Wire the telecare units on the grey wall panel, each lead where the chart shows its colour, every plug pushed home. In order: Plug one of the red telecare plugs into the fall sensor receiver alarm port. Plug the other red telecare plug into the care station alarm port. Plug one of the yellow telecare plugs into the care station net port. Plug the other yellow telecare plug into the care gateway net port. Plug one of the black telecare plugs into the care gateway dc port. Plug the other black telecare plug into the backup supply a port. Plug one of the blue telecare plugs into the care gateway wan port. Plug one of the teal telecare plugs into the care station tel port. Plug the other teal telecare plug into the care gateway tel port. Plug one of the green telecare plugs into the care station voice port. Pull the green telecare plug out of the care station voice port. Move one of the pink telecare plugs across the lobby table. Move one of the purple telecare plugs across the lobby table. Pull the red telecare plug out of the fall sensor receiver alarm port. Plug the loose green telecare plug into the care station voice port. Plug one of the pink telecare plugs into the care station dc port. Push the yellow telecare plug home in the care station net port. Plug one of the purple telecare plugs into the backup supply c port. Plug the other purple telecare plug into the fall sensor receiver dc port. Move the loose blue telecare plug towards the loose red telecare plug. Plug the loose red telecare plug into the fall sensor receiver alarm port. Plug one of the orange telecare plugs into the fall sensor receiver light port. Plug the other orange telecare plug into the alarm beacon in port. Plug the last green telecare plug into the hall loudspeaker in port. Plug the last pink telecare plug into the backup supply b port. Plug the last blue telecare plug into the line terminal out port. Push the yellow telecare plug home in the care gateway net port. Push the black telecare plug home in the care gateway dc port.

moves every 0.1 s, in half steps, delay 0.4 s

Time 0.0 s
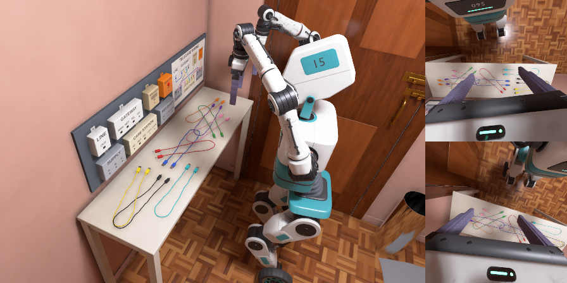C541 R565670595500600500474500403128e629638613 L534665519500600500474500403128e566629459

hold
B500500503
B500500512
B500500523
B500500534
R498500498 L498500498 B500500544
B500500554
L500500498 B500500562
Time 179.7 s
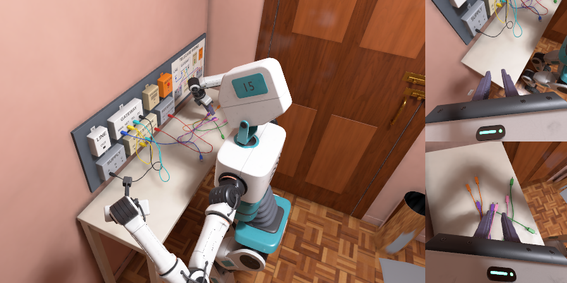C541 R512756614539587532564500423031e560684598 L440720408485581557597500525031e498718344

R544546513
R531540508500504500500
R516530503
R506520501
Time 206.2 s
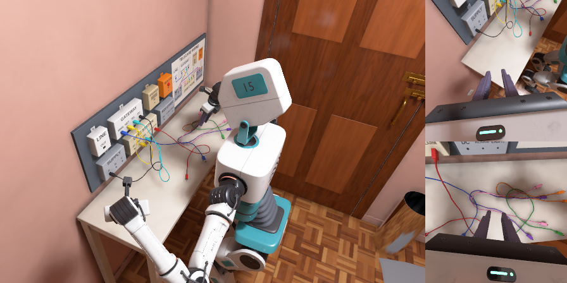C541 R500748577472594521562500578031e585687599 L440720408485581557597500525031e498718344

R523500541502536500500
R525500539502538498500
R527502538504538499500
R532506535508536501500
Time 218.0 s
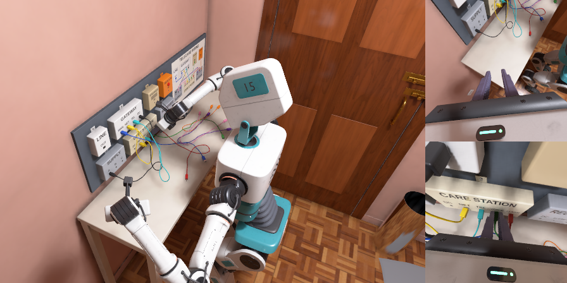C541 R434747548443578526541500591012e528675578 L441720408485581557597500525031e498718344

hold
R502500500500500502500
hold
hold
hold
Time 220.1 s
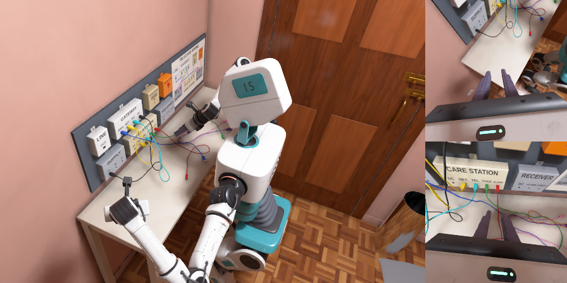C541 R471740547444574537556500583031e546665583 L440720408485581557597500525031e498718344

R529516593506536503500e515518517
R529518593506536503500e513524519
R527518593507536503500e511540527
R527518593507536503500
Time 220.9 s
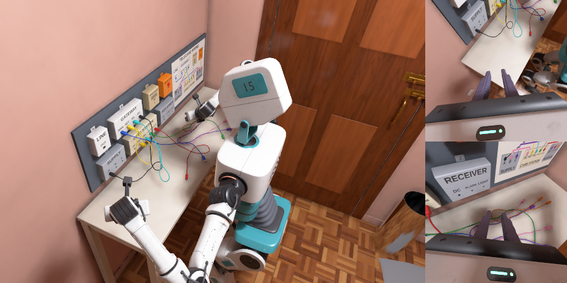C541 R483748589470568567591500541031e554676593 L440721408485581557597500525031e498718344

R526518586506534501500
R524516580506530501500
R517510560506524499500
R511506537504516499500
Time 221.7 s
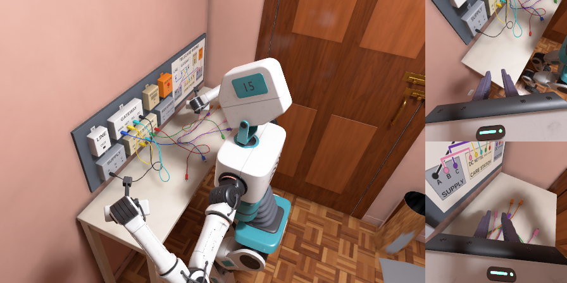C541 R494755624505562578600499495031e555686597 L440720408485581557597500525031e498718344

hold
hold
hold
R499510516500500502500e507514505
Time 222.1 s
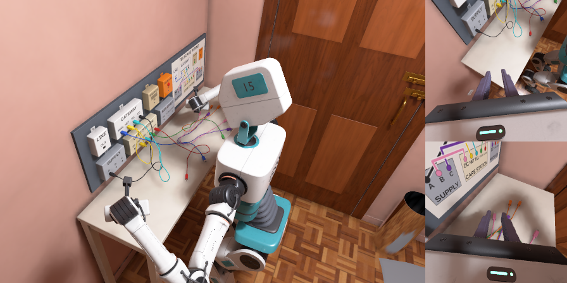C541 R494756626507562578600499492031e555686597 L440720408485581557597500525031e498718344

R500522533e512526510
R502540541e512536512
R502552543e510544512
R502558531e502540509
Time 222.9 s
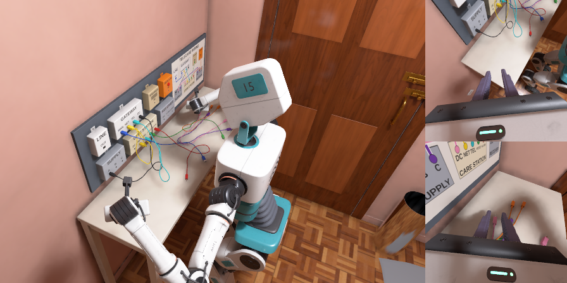C541 R495765635507562578600500491031e558694600 L440721408485581557597500525031e498718344

hold
hold
R500500500500498500469
hold
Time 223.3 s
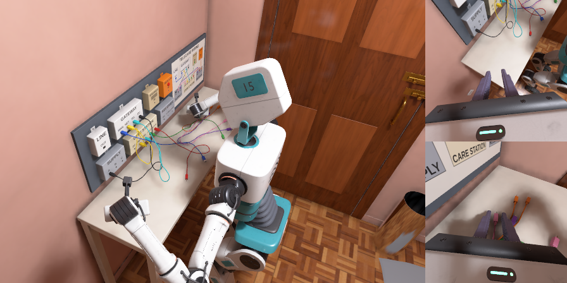C541 R495773637506562579600500492031e556699600 L440720408485581557597500525031e498718344

R500500500500500500500
hold
hold
hold
hold
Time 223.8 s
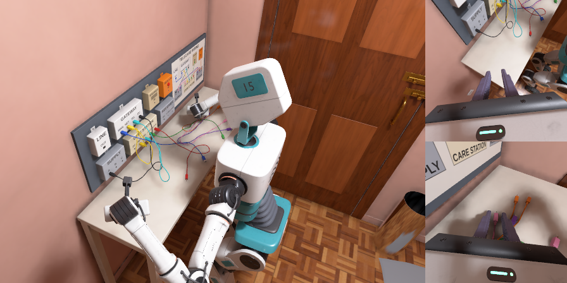C541 R495773636506562579600500493031e556699600 L440720408485581557597500525031e498718344

hold
R500486500
R500470498
R500450490
R500436480
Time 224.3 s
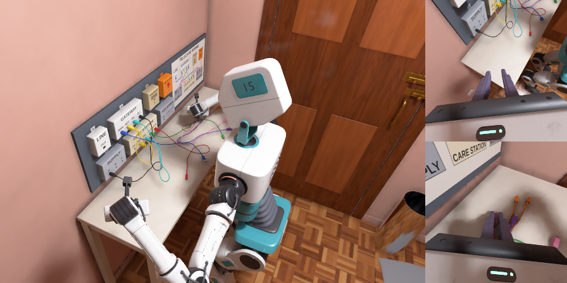C541 R495773636506562579600500492012e556699600 L440720408485581557597500525031e498718344

R498430457
R498430436500498500500
R498430424e490462490
R497432420500498498500e478462486
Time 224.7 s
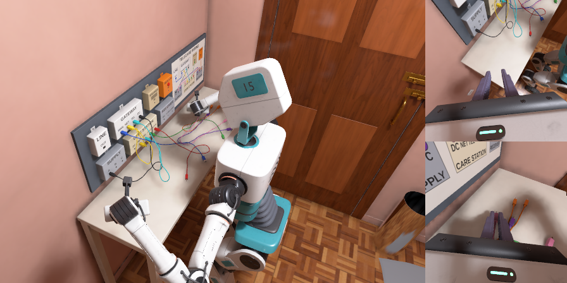C541 R495765635505562578600500493012e559695600 L440720408485581557597500525031e498718344

R495434418500498498500e471458480
R494438415500496500500e471440472
R490444413500492500500e469426461
R485452410500488498500e466424453
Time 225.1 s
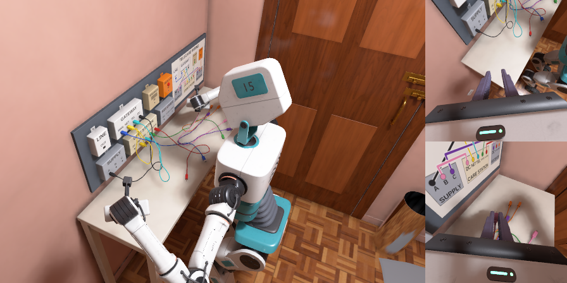C541 R494751623504562579600501494012e558690599 L440720408485581557597500525031e498718344

R481458407498486498500e465430447
R477462406498486500500e466430441
R477462406500484500500e470430433
R477464406500484500500e474438432
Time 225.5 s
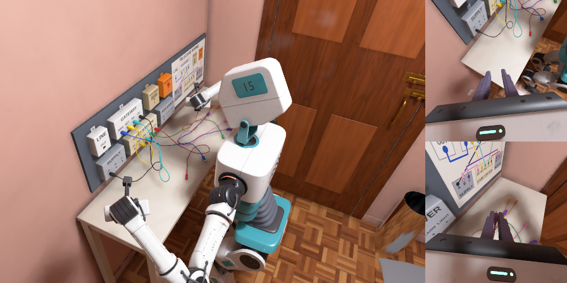C541 R492736602499561579600501500012e550673590 L440720408485581557597500525031e498718344

R477470408498480500500e482446433
R476478410498476500500e490452437
R478488414498470500500e491468453
R477498418498466500500e490484470
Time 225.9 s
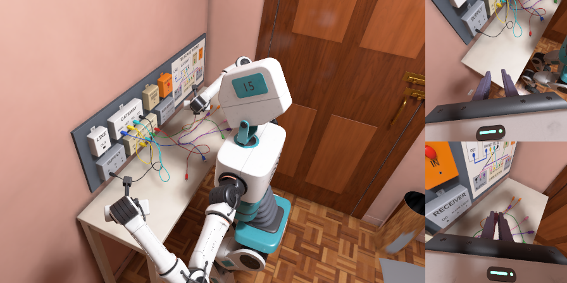C541 R488728583491561579599500511012e545662580 L440720408485581557597500525031e498718344

R474504422500464500500
R475504420500464500500
R477504418498462500500
R476504420498462500500
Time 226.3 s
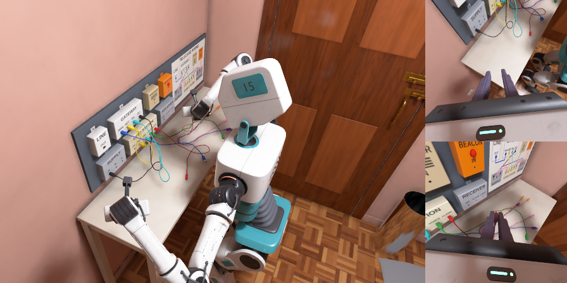C541 R483723561475561575595500532012e540651565 L440720408485581557597500525031e498718344

R472508421500462500500
R466512422500462500500e484500479
R459516425500462500500e476510485
R455520426498462502500e467520494
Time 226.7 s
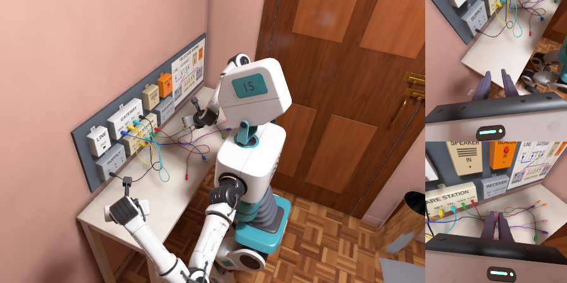C541 R477724543455561565582500557012e537650560 L440720408485581557597500525031e498718344

R453522428498464502500e466522496
R456522433500466500500e473518493
R467516447500472500500
R478510467498482500500
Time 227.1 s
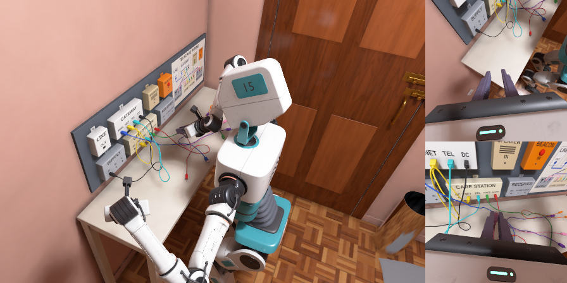C541 R471726528440561552565499576012e533651556 L440720408485581557597500525031e498718344

R489506484498490500500
hold
hold
hold
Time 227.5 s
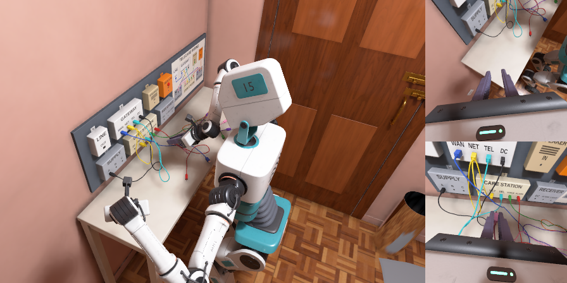C541 R461731513429561534543500590012e526656555 L440721408485581557597500525031e498718344

hold
R485510505
R470522509
R459534511
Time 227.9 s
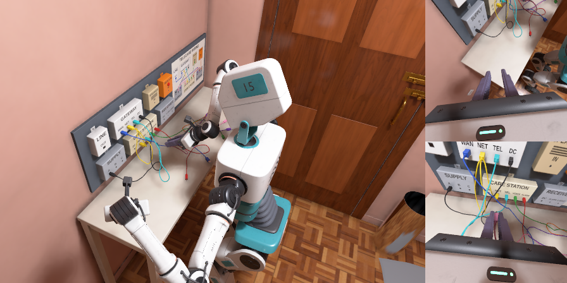C541 R460731512428562532541500591012e526656555 L440720408485581557597500525031e498718344

R455538514
R455536514e478522498
R459530515
R463524511
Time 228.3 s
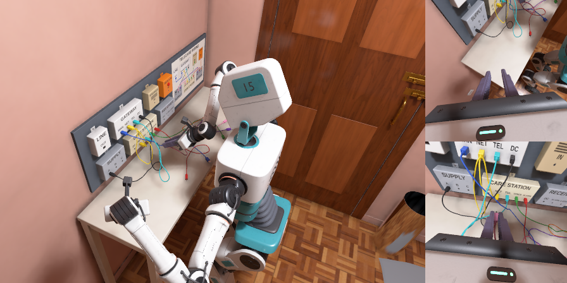C541 R454736514428562532541500591012e523659555 L440720408485581557597500525031e498718344

R466522506
R468516496
R470512486
R469508482
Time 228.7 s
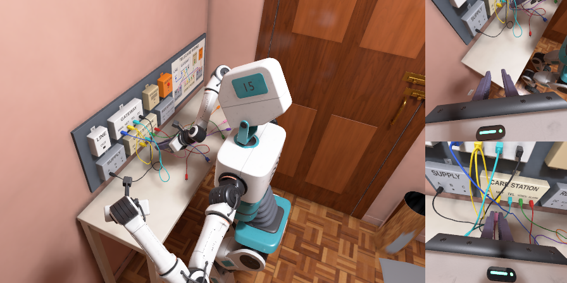C541 R445743516428562532541500591012e518664555 L440720408485581557597500525031e498718344

R469508482
R463504493
R456502506e490510490
R457502510500500502500
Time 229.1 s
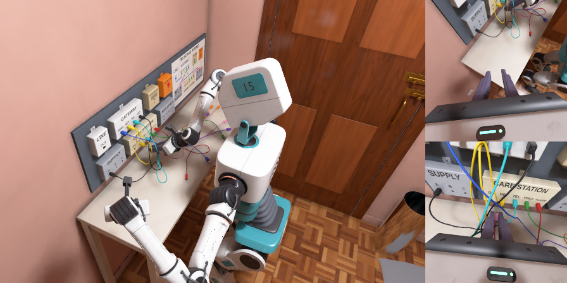C541 R439746515428562532541500591012e515667553 L440720408485581557597500525031e498718344

R468502508
R483500503
R494500501
hold
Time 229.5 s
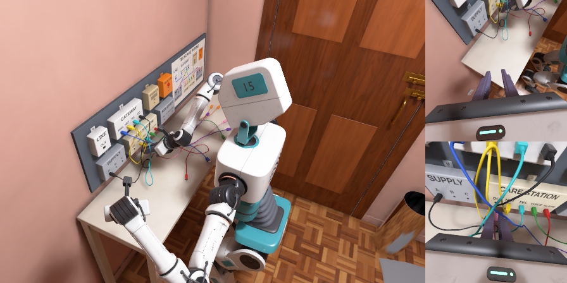C541 R429747515428561533541500591012e511670550 L440720408485581557597500525031e498718344

hold
hold
hold
hold
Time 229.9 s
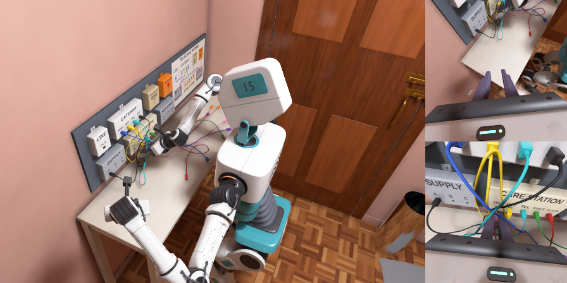C541 R426747515428561532541500591012e511671550 L440720408485581557597500525031e498718344

hold
R491500502500500498500
R483500505
R483500505
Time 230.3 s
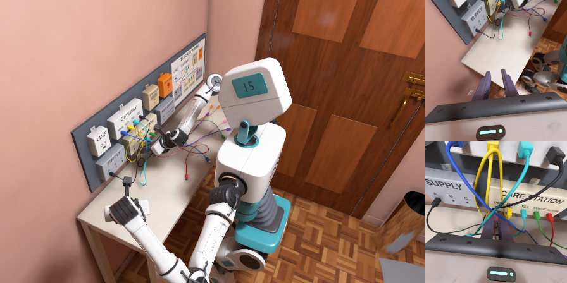C541 R427747515428561532541500591012e511671550 L440720408485581557597500525031e498718344

R487500506
R489500504
R491500504
R491500504
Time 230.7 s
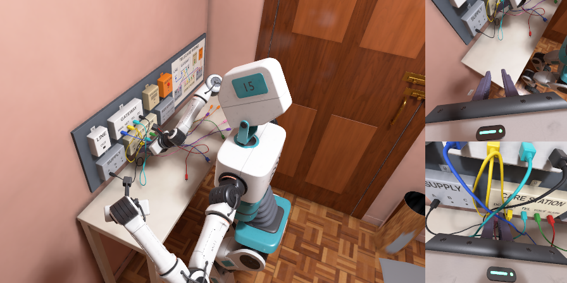C541 R424747516429562533541500591012e510672550 L440720408485581557597500525031e498718344

R491500504
R493500505
hold
hold
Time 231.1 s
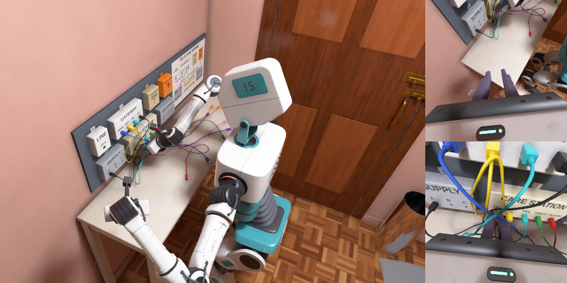C541 R422747517428562533541500591012e510673550 L440720408485581557597500525031e498718344

hold
hold
R493500505
R489500506
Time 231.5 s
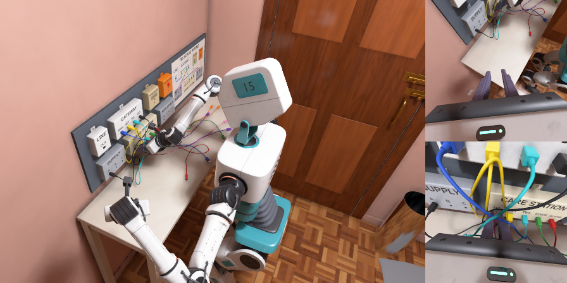C541 R422747517429562532541500591012e510673550 L440720408485581557597500525031e498718344

R482500509
R477500512
R477500512
hold
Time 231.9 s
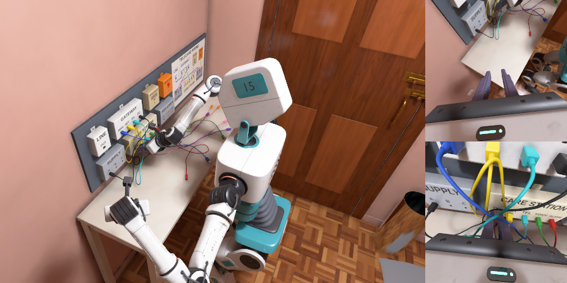C541 R421747517429562532541500591012e510673550 L441720408485581557597500525031e498718344

hold
hold
hold
hold
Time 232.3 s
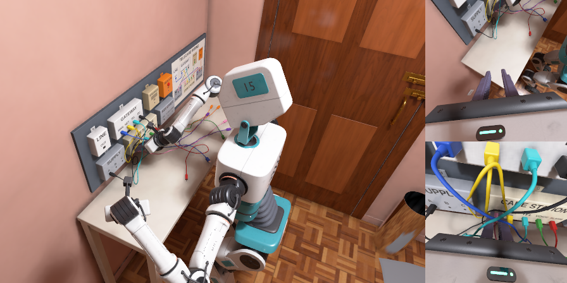C541 R420747517429563532541500591012e510674550 L441720408485581557597500525031e498718344

hold
hold
hold
hold
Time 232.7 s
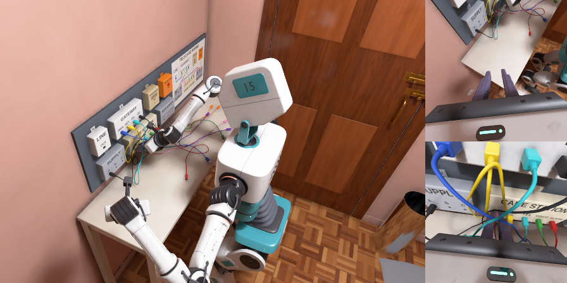C541 R420747517429563532541499591012e509674550 L441720408485581557597500525031e498718344

R495500503
R504498499
hold
R504498499
hold
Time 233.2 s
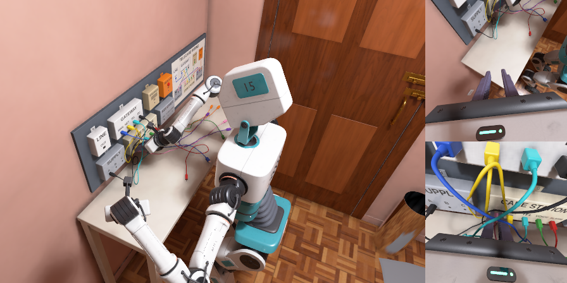C541 R420747517429563532541500591012e510674550 L441720408485581557597500525031e498718344

hold
R502498500500500500519
R500500500
hold
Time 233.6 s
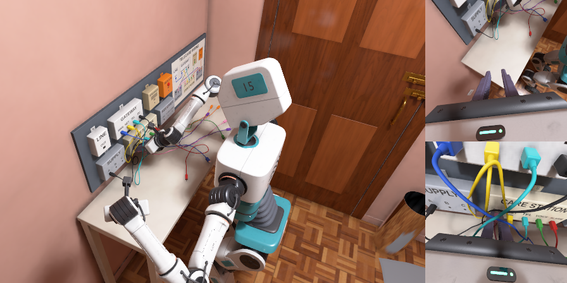C541 R420747517428562532541500591012e510674550 L440720408485581557597500525031e498718344

hold
hold
hold
hold
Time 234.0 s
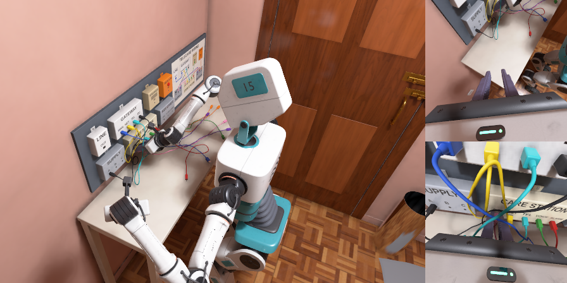C541 R420747518428561532541500591024e510674550 L440720408485581557597500525031e498718344

hold
hold
hold
R498502502
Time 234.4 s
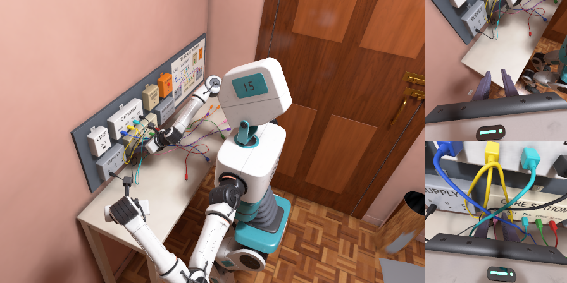C541 R420747517428561533541500591031e510674550 L440720408485581557597500525031e498718344

hold
hold
hold
hold
